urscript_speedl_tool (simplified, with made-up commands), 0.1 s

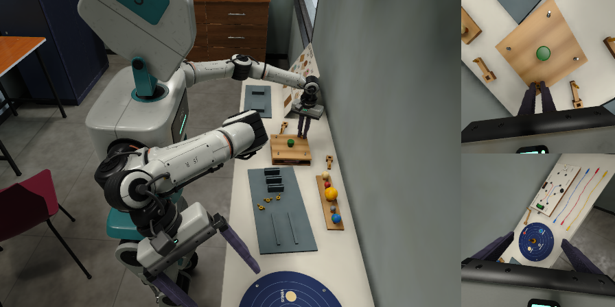R -17 583 283, 54 82 -19, -82 45 -36, 128. L 324 925 1164, 0 100 0, -86 0 50, 14. Base. Camera 986, 0 67 75, 100 1 0

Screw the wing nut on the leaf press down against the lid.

right: speedl(in_tool([0.000, 0.000, 0.000, 0.00, 0.00, 0.00]), a=5)
right: rq_move(0)
left: speedl(in_tool([0.004, 0.004, 0.002, 0.01, -0.02, 2.03]), a=5)
left: rq_move(255)
set_base([0.000, 0.000, 0.00])
